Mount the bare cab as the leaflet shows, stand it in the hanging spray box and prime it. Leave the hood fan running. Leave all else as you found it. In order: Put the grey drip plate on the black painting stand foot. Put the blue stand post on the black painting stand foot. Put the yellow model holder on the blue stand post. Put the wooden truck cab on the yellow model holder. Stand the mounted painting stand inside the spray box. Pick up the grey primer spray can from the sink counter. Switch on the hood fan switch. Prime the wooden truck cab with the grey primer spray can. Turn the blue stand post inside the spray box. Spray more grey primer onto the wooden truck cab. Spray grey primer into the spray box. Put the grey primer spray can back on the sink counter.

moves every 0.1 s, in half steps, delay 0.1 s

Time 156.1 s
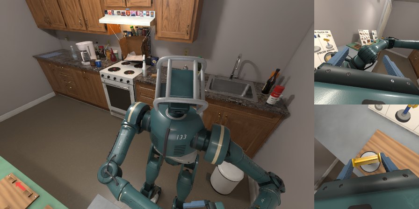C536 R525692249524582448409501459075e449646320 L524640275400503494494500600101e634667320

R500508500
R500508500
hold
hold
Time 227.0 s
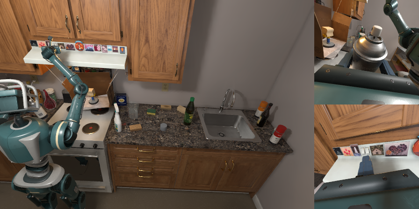C534 R313601569467508594594500534000e382650500 L276712528599498510510500400067e204749458

R507494475
hold
hold
R500502500500502500500
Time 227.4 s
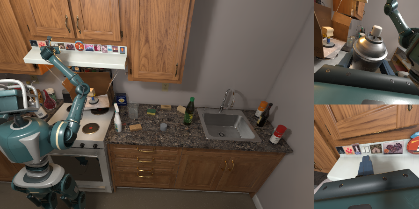C534 R314601566466508594594500534000e384650499 L276712528599498510510500400067e204749458

hold
hold
hold
hold
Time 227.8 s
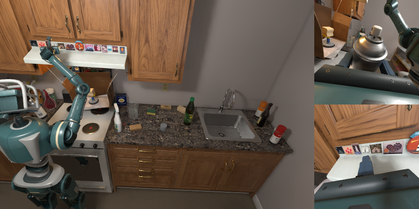C534 R314601566467508594594500533000e384650499 L276712528599498510510500400067e204749458

hold
hold
hold
hold
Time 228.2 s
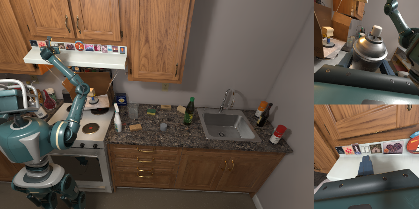C534 R314601566467508594594500533000e384650499 L276712528599498510510500400067e204749458

hold
hold
hold
hold
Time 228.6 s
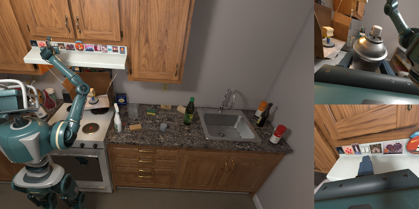C534 R314601566467508594594500533000e384650499 L276712528599498510510500400067e204749458

hold
hold
hold
hold
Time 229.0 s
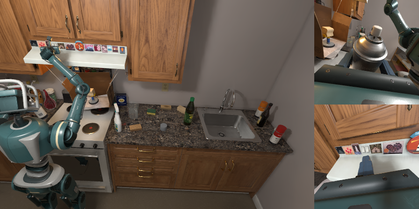C534 R314601566467508594594500533000e384650499 L276712528599498510510500400067e204749458

hold
hold
hold
hold
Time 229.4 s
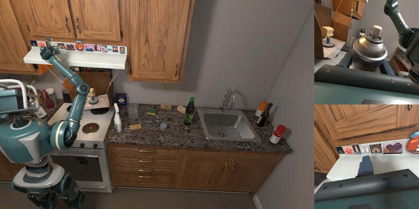C534 R314601566467508594594500533000e384650499 L276712528599498510510500400067e204749458

hold
hold
hold
hold
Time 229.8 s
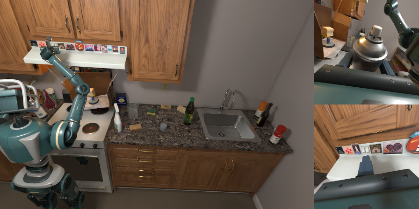C534 R314601566467508594594500533000e384650499 L276712528599498510510500400067e204749458

hold
R501500497500498500500 L503498501
R496510481500488500500 L512498506498506504500
R494522460500478500500 L525500515493512507500
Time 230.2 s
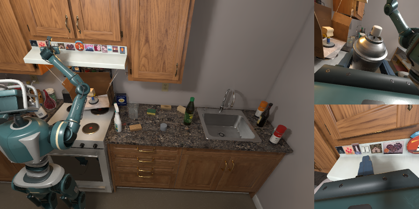C534 R314601566466508594594500534000e384650499 L277712528600498510510500400066e204749458

R497538436500476500500 L543500527489520512500
R498554426498476501500 L556500532487524516500
R498568433498472501500 L558498535488526518500
R499580452497470502500 L555498535486526519500
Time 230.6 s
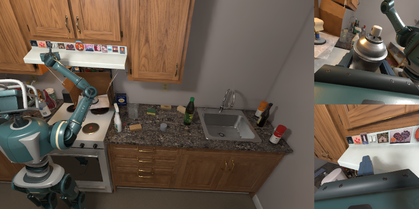C534 R313610552450508586586500550000e394656501 L286712533599508493494492401066e207745473

R503592473495470503500 L555500535485526517500
R505602487492472503500 L557498536485526517500
R507606495492474503500 L557498536487526516500
R509604499493476505500 L557498536488526518500
